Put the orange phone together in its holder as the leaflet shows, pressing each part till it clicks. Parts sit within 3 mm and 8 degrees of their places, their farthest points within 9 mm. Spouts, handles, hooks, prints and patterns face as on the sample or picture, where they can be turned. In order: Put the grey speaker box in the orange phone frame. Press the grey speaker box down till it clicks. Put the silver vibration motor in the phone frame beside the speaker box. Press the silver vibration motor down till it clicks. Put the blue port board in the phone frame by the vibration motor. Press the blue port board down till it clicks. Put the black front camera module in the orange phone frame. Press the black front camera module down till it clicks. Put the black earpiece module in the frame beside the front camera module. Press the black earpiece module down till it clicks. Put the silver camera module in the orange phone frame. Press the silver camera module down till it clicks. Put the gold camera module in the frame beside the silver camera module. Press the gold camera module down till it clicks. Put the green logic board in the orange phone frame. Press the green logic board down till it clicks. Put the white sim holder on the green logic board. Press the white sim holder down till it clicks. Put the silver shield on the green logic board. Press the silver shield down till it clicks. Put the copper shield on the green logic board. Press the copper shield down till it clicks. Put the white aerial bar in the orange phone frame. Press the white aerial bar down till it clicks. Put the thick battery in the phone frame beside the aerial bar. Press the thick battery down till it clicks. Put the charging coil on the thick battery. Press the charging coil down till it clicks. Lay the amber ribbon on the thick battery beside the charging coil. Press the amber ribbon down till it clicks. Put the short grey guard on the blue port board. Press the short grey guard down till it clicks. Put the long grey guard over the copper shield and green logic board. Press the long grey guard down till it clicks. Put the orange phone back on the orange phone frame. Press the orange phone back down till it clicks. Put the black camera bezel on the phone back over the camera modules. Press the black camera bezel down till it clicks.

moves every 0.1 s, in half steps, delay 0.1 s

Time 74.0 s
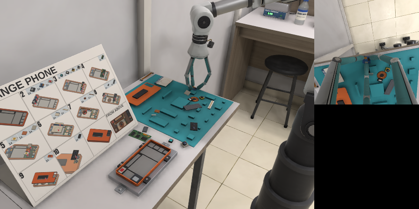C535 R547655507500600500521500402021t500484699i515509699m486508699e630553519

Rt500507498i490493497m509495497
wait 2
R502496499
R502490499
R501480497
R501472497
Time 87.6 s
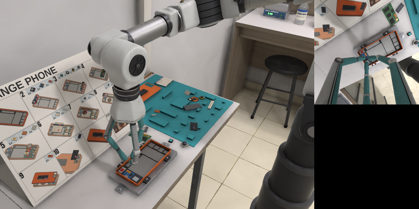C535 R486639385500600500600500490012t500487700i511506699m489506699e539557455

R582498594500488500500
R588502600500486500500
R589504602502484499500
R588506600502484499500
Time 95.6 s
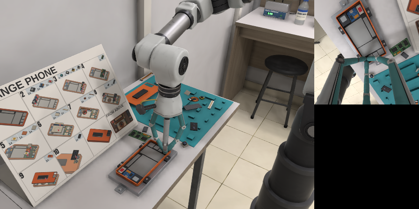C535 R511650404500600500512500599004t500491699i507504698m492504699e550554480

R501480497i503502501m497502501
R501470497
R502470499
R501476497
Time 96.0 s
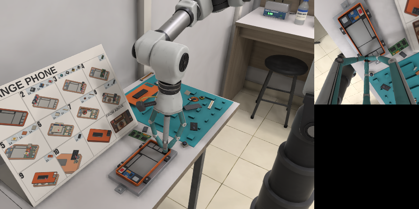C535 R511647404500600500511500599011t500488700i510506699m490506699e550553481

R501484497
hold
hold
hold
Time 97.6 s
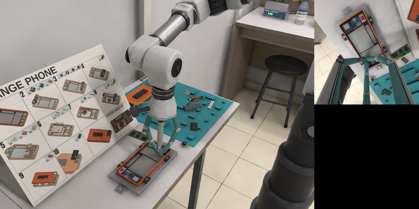C535 R506649401500600500511500599002t500492699i506504698m494504699e548555476

R504500502
R505500504
hold
R503498501
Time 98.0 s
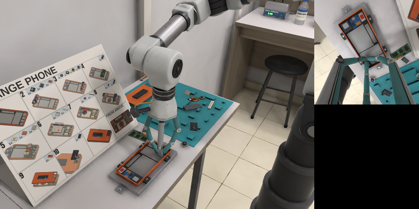C535 R507650402500600500511500599005t500491699i508505699m492504699e548555477

R501492497
R499486496
R499486496
hold
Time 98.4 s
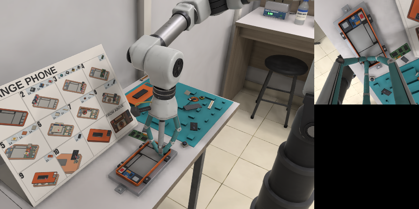C535 R507650402500600500511500599005t500491699i508505699m492504699e548554477

hold
hold
hold
R516498509t500504500i496498500m504498500
R528498520
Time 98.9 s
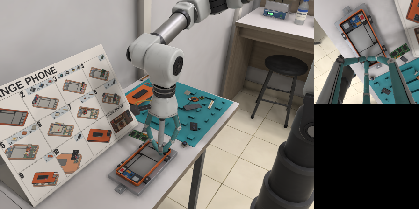C535 R507649402500600500511500599005t500491699i508505699m492504699e548554477

R528502520t500504500m504498500
R518508512t500501500i499499500m501499500
R508518502t500505498i494496497m506496497
R503528498
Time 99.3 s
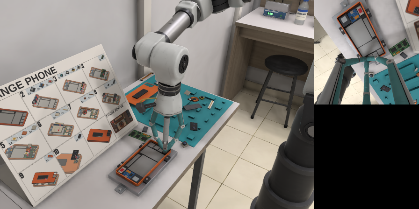C535 R510649404500600500511500599000t500494700i506504700m494503700e550554481

R502534499i494497498m506496498
R502542499t500508497i490494496m510494496
R500544500t500511497i486491495m515491495
Rt500510497
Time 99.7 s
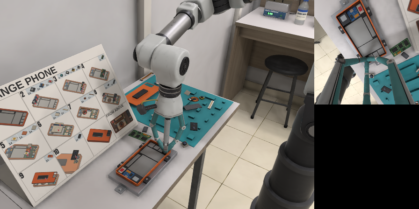C535 R511650404499600500511500599000t500495698i505504698m495504698e551555480

R501542502
hold
hold
R501516502
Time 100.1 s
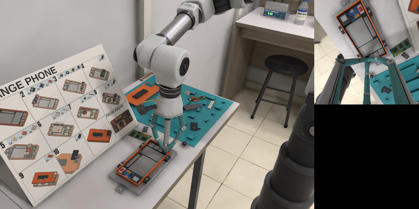C535 R511650404499600500511501599000t500496698i504504698m496504698e550555480

R501486502
R501450502
R502420499
R503422498
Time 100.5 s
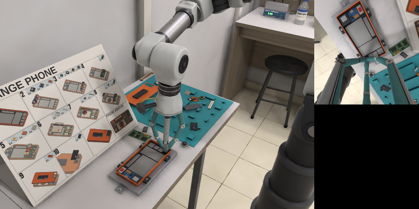C535 R511647405500600500511500599000t500495699i505502699m496503699e550554480

R503452498
R503480498
hold
hold
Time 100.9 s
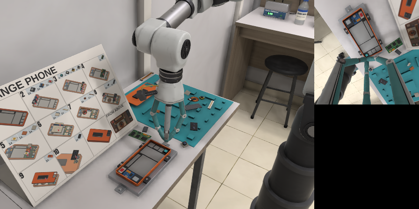C535 R511639405500600500511500599000t500495699i505502699m496503699e550549482

hold
Rt500506498i493496497m507495497
Rt500504499i495497498m505497498
Rt500503499i496497498
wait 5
R499500496
Ri495497498
hold
hold
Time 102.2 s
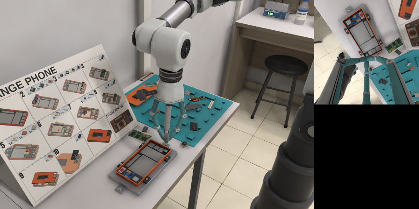C535 R511639404500600500511500599000t500494699i505503699m495503700e550549482

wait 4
R507496517502508499500t500503499i496498498m504498498
R515494540502518499500t500499499i500500499m499501499
R525494572502538496500t500494500i504503500m495503500
R535494597504554495500t500493500i506504500m494504500
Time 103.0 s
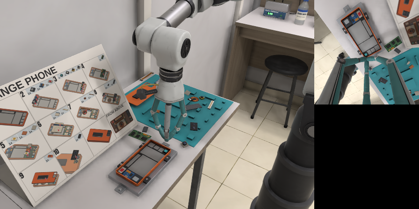C535 R511639406500600500513500599000t500494699i505503699m495503700e551548484

R539496614505566494500
R541498620505572494500
R542500622505576494500m499500500
R542502622508578494500
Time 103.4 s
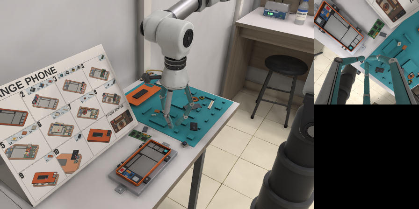C535 R517638424503600502546497589014t500487699i511507699m489507699e562547496

R542502622510578493500
R541502620511578495500
R541502620511578495500
R541504620512578497500
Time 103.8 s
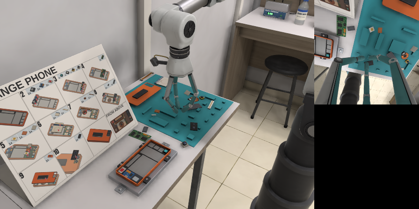C535 R524639444508600504579492561014t500487699i512507699m489507699e576547507

R542504622512578497500
R541506620512576497500
R540506615512570497500e579486533
R538506605512562497500
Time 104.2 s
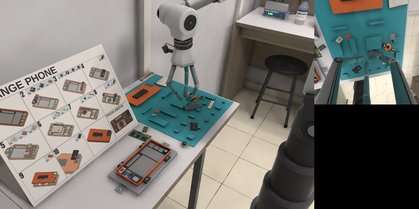C535 R530640462511599505596488526014t500487699i512507699m489507699e590546514

R530506586511546498500
R521506563509532499500
R512504535
hold
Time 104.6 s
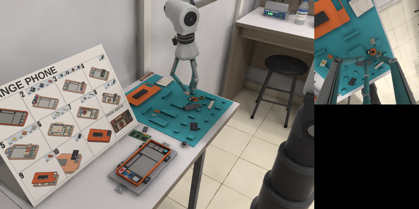C535 R536641479515599507599486492014t500487699i512507699m489507699e599544518

R502498503
R502498499500500500500
hold
hold
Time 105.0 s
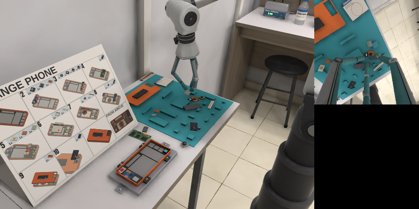C535 R537642483515599508598486487014t500487699i512507699m489507699e601544518

hold
hold
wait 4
R504536499
R508570502
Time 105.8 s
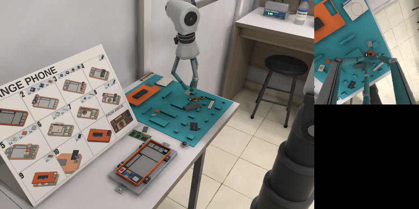C535 R537642483515599507598486488014t500487699i512507699m489507699e601544518

R511576502
R508554502
R506530501
R504516499
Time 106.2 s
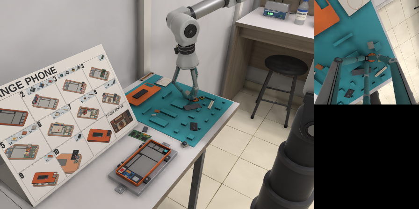C535 R539653483515599507598486488014t500487699i512507699m489506699e601549517

hold
hold
hold
Rt500498501
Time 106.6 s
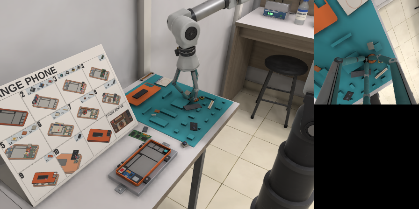C535 R539654484515599507598486487013t500488699i512507699m489506699e601550517

hold
hold
Rt500499501i499500500
Rm501499500
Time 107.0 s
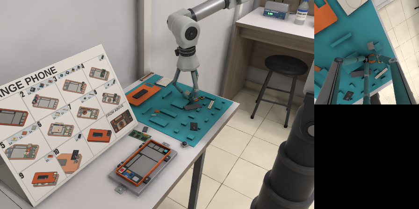C535 R539654484515599507598486487013t500488699i512507699m489506699e601550517

Rt500504499i494496498m507496498
Rt500505498i493495497m508495497
Ri494496498
Rt500504499i494496498m505497498
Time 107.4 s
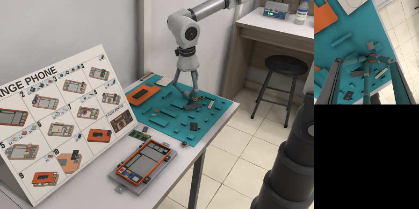C535 R539654483515599507598486488006t500490698i509506698m493504698e601550517

Rt500502500i496498499m503499500
Rt500503499i495497498m504498499
hold
Rt500504499i494496498m505497498
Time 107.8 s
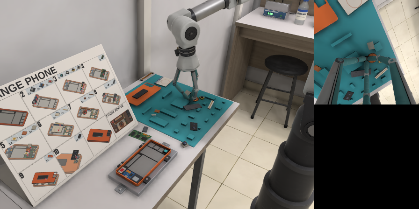C535 R539654483515599507598486488006t500491698i509506699m493504698e601550517

Rt500504499
hold
R501496497
R501492497
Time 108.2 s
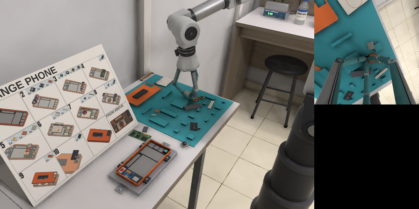C535 R539654483515599507598486488006t500491698i509506699m493504698e601550517

R501484497t500503499i495496498m504498499
R501476497t500502500i497497499m501500500
R501468497t500501500i499497499m499501501
R501464497m499501500
